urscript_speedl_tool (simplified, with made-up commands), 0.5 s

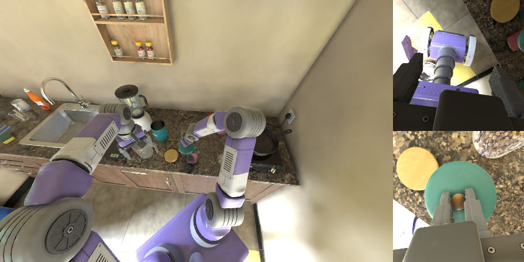R -67 723 471, -24 93 28, 75 0 66, 20. L -257 515 305, 0 100 0, 78 0 63, 94. Camera 875, 0 78 63, 100 0 0

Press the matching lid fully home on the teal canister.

right: speedl(in_tool([0.214, -0.072, 0.009, 0.01, 0.02, -0.01]), a=5)
right: rq_move(255)
left: speedl(in_tool([0.000, 0.000, 0.000, 0.00, 0.00, 0.00]), a=5)
left: rq_move(0)
